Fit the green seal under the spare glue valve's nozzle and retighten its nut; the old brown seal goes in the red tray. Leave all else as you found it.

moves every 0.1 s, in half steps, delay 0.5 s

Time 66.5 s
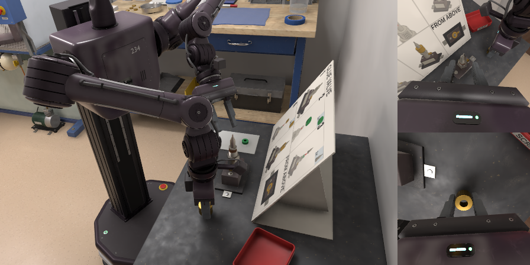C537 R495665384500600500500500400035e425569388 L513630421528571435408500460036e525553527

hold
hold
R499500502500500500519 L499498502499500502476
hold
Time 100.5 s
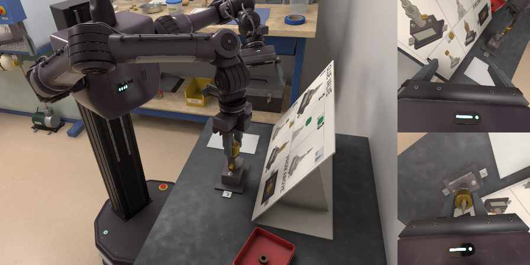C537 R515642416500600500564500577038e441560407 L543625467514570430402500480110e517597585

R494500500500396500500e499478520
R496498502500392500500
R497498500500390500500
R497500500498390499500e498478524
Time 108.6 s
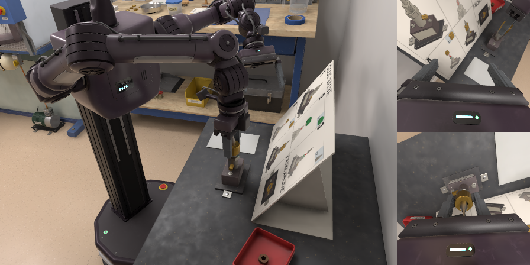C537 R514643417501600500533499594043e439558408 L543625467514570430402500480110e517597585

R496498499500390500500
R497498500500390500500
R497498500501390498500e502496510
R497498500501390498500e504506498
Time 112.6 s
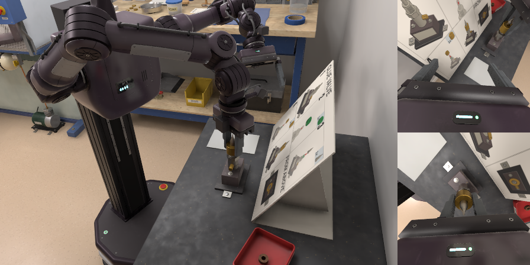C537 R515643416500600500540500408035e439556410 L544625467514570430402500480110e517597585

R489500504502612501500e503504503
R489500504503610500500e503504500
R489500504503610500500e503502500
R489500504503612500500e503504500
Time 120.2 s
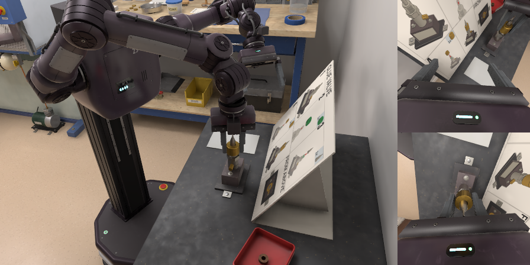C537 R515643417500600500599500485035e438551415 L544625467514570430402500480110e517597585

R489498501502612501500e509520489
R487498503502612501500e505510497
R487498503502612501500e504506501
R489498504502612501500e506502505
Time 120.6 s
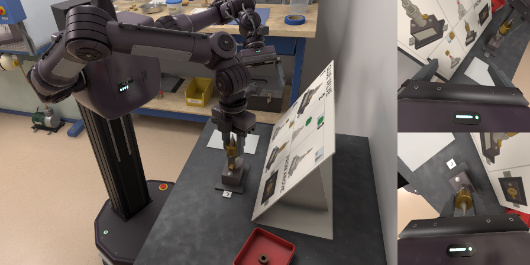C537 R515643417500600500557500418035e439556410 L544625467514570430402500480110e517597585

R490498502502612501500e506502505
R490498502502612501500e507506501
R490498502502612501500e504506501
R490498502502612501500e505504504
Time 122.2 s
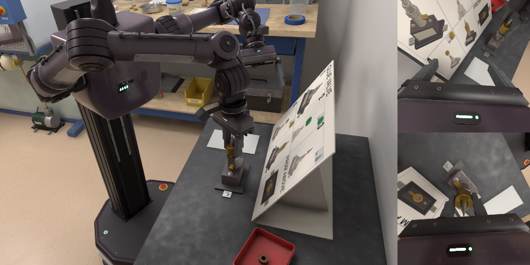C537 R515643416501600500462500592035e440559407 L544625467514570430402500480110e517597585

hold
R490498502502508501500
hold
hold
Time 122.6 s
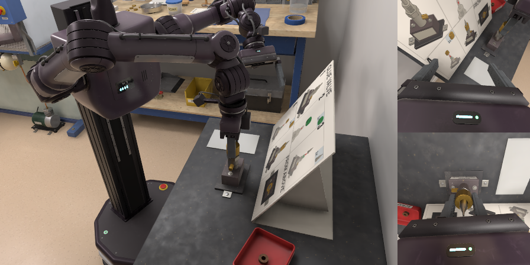C537 R515643416500600500543500590035e440559407 L544625467514570430402500480110e517597585

R494498500500500500500
hold
hold
hold
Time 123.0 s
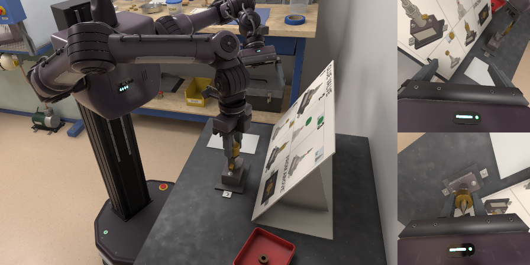C537 R515643416500600500564500577035e440560407 L544625467514570430402500480110e517597585

hold
R497498500
hold
hold
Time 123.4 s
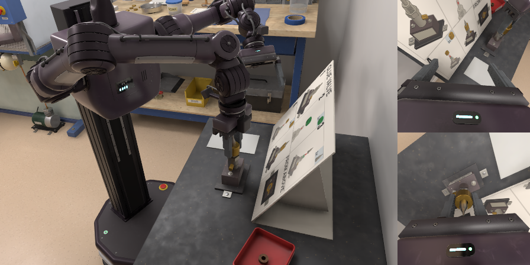C537 R515643416501600500564500577035e440560407 L543625467514570430402500480110e517597585

hold
R496498499500500500510
R496498499500500500508
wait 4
R496500502501484498500
R495500503501440498500
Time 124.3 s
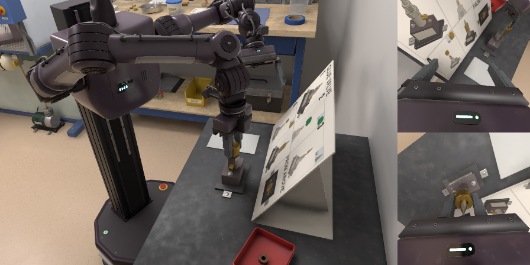C537 R515643416500600500564500577035e440560407 L543625467514570430402500480110e517597585

R492498504500404500500
R493498502500392500500e498474524
R496498502500390500500
R497498500500390500500
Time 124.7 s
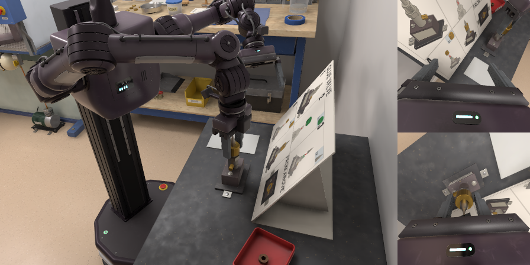C537 R515643416501600500560500580045e440560407 L543625467514570430402500480110e517597585

R497498500500390500500
R496498499498392499500e497476526
R496498499500392497500
R497498500501390498500e501490514
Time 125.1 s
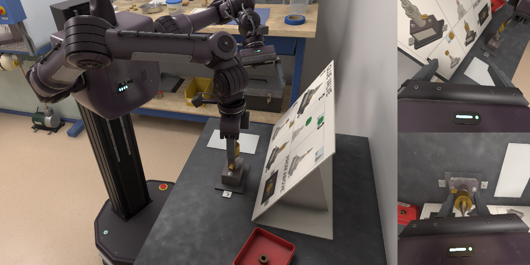C537 R514643417500600501497499600043e439555411 L543625467514570430402500480110e517597585

R497500500500390500500e505502507
R497500500498390499500e505504504
R497498500498390499500e505502504
R497496500500390500500e506504502
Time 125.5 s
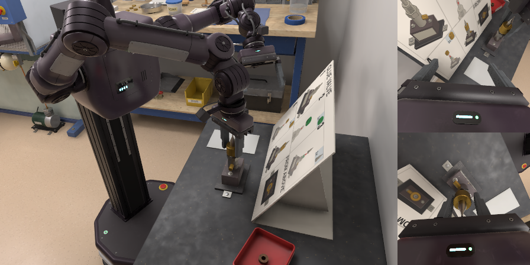C537 R514643417500600501418500557043e437550415 L543625467514570430402500480110e517597585

R497498500500392500500e506506500
R497500500501392498500e504506501
R497498500501390498500e503502503
R496498499498390499500e505502504
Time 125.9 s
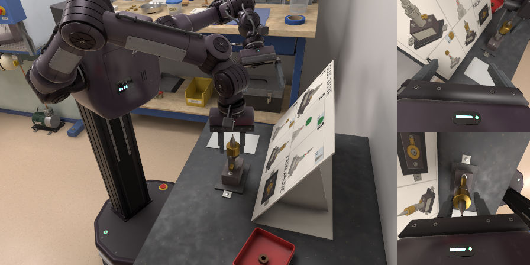C537 R514643417500600500403500477043e438549416 L543625467514570430402500480110e517597585

R496498499498390499500e506504502
R497500500500390500500e505502504
R497498500500390500500e505502504
R497498500500390500500e504504501
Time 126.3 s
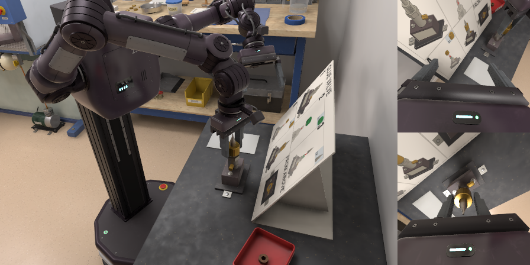C537 R514643417500600501452501412043e438549416 L543625467514570430402500480110e517597585

R497500500501390498500e504502501
R497500500501390498500e503502503
R496498499500390500500e503504503
R497498500500390500500e504504501
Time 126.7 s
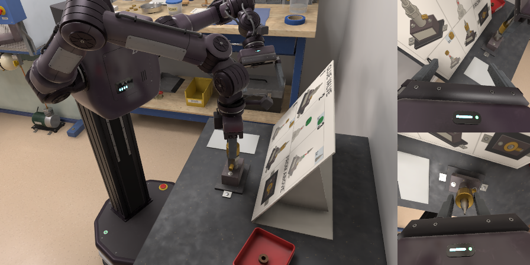C537 R514643417500600500523500403043e438549417 L543625467514570430402500480110e517597585

R497498500500408500500
R497500500500450500500
hold
hold
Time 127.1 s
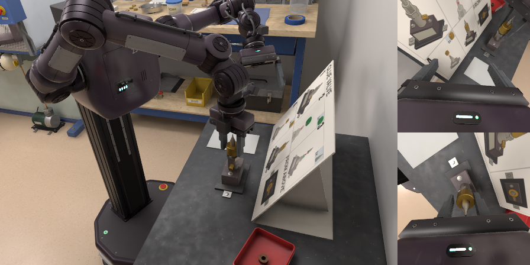C537 R514643417500600500588500452043e437549417 L543625467514570430402500480110e517597585

R496498499498502499460
R496498499498500499460
R497498500500500500460
hold
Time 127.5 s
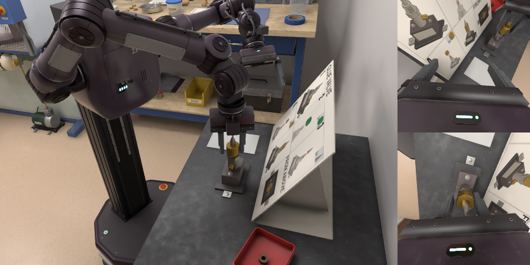C537 R514643417500600500600500504043e438548418 L543625467514570430402500480110e517597585

R492498501500502500490
R492498501500500500490
R492498501500516500490
R492500501500558500500
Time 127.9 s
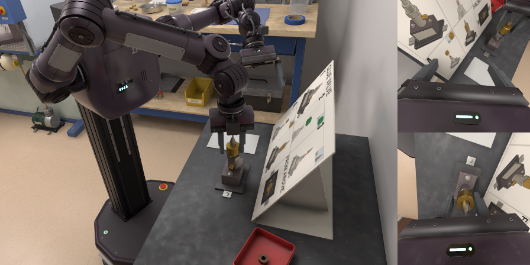C537 R515643417501600500600499504039e438548418 L543625467514570430402500480110e517597585

R492500501500592500500
R490500499500606500500
R490498499500608500500
R490498499500608500500
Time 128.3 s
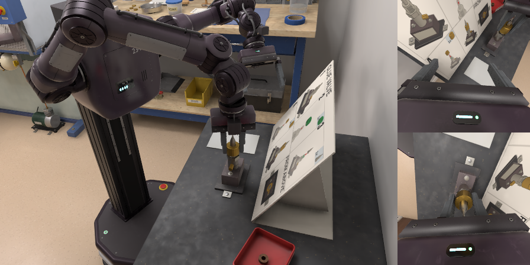C537 R515643417500600500600500502035e438548418 L544625467514570430402500480110e517597585

R489498501500608500500
R489498501502608501500
R487498503502606501500
R487498503502606501500e506520490
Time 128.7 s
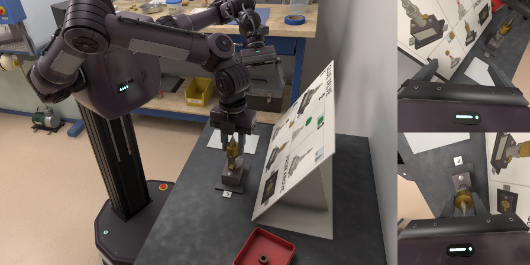C537 R515643417500600500573500432035e439553413 L544625467514570430402500480110e517597585

R487498503502608501500e503506500
R487500503502608501500e502500504
R488500505502606501500e503506500
R488500505502606501500e504508498
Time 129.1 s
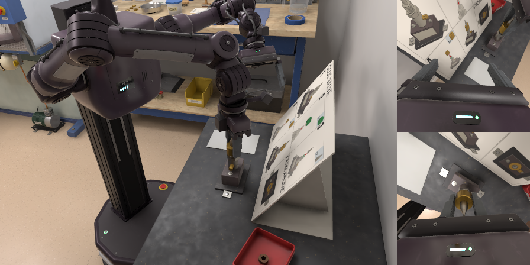C537 R516643416500600500512500401035e440558408 L544625467514570430402500480110e517597585

R488500505503590500500e504506498
R489498507503550500500e504508498
hold
hold
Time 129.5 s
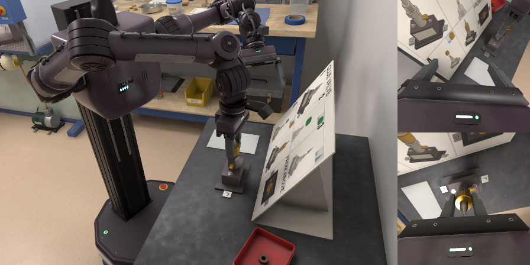C537 R515643416500600500437500422035e440559408 L544625467514570430402500480110e517597585

R489498507503526500500e502498504
R489500507503552500500e503500503
R489500507502560501500e504504501
R489498507502560501500e504504501
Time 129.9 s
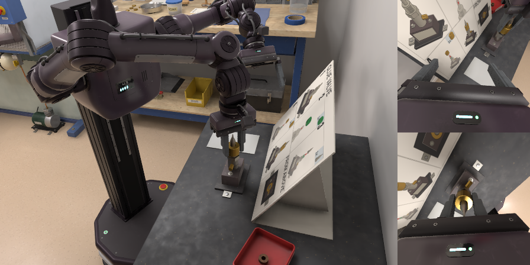C537 R515643416500600500407500464035e440559408 L544625467514570430402500480110e517597585

R489498507503560500500e504506498
R492500506503560500500e503502503
R492498506502560501500e503504503
R492498506500556500500e506506500
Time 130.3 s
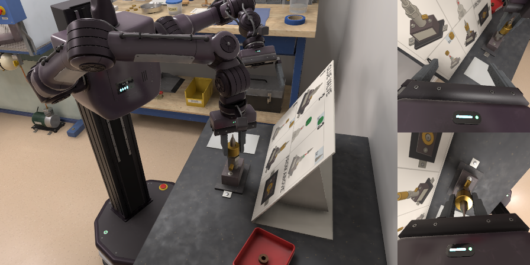C537 R515643416500600500401500488035e440559408 L544625467514570430402500480110e517597585

R492498506500536500500e504504501
Re503502503
hold
hold
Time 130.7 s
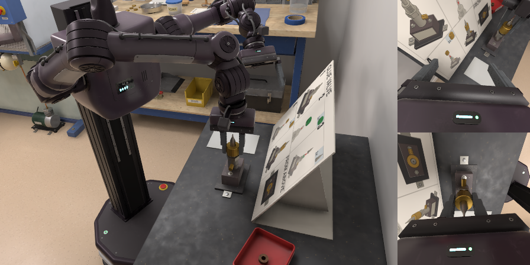C537 R515643416500600500405500532035e440559408 L543625467514570430402500480110e517597585

R492498506500526500500
R492498506502552501500e505504504
R492498506502560501500e505504504
R493498505502560501500e505504504
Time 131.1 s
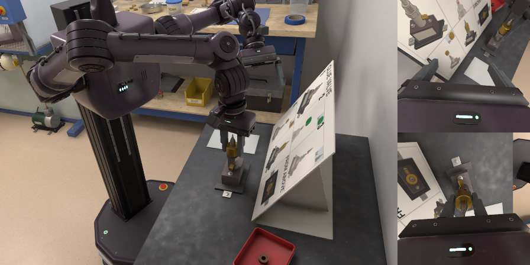C537 R515643416500600500414500552035e440559407 L544625467514570430402500480110e517597585

R493498505503560500500e505500504
R493498505501562498500e504504501
R493498505502562501500e505502504
R493498505502556501500e505502504
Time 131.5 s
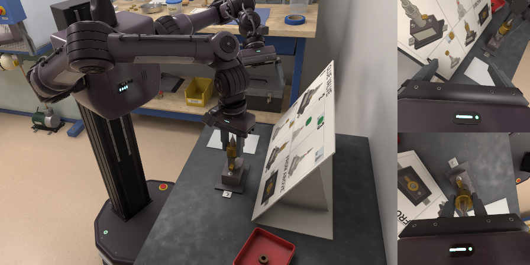C537 R515643416500600500430500571035e440559407 L543625467514570430402500480110e517597585

R495498503500536500500
hold
hold
hold
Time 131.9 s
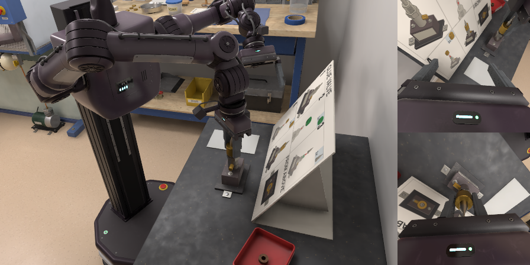C537 R515643416500600500468500595035e440559407 L543625467514570430402500480110e517597585

R495498503501526498500e505502504
R495498503503550500500e505502504
R495498503502560501500
R495498503500562500500e504506501
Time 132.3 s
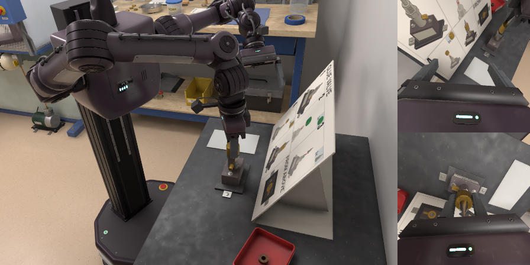C537 R515643416500600500489500599035e440559407 L543625467514570430402500480110e517597585

R495498503501562498500e503500503
R493498502501560498500
R493498502503560500500
R493498502503558500500
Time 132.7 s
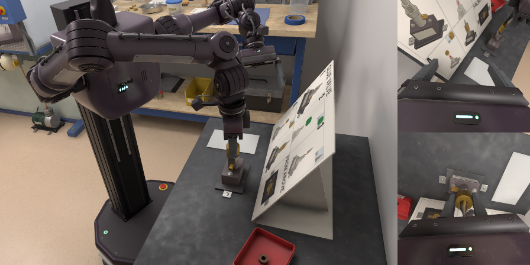C537 R515643416500600500519500598035e440559407 L543625467514570430402500480110e517597585

R493498502503536500500
R494498500503514500500
hold
hold
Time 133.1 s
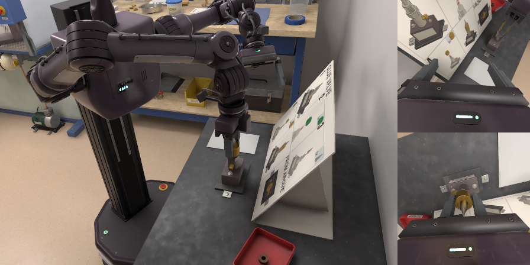C537 R515643417500600500555500583035e440560406 L544625467514570430402500480110e517597585

R496498499500500500500
hold
hold
hold
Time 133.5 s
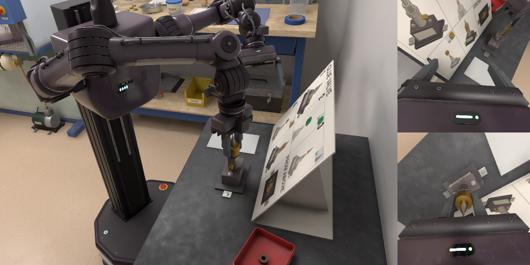C537 R515643417500600500572500569035e441562406 L543625467514570430402500480110e517597585

R497498500
hold
hold
hold
R496498499500500500510
R496498499500500500508
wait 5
R496500502501474498500
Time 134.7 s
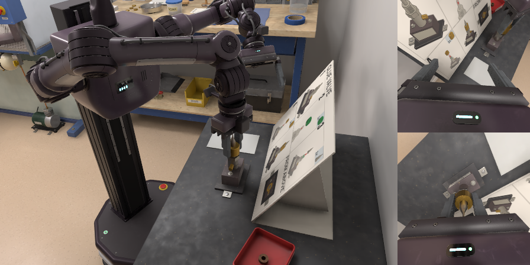C537 R515643417500600500572500569035e441562406 L543625467514570430402500480110e517597585

R496500502501432498500
R494498500500406500500
R494498500500400500500e498476522
R496498502500400500500
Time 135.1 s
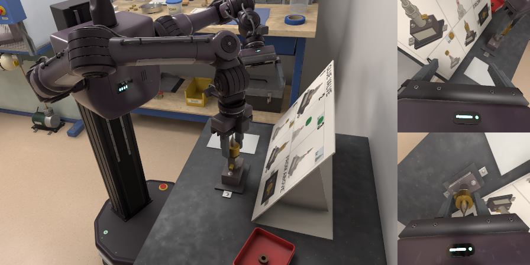C537 R515643416500600500572500569043e441562406 L543625467514570430402500480110e517597585

R496498502498398499500
R497500500498398499500
R497498497500400500500e499478523
R497498500500400500500
